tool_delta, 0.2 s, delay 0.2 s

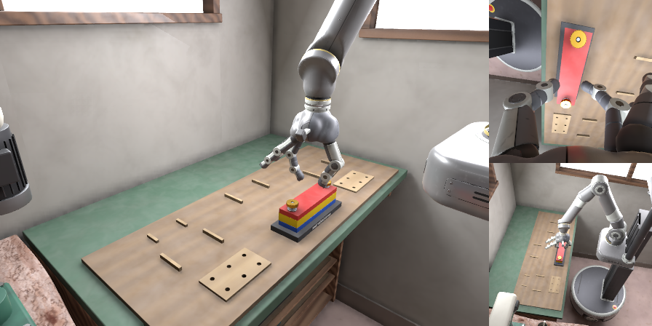R 172 373 771, 0 100 0, -82 0 57, 40, tips 0 -33 176, 30 124 157, 0 30 178, -30 124 157. Base. Camera 516, 0 40 92, 100 0 0

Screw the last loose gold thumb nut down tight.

R521502501500500409501t500500500i500500500m500500500r500500500 B500500500
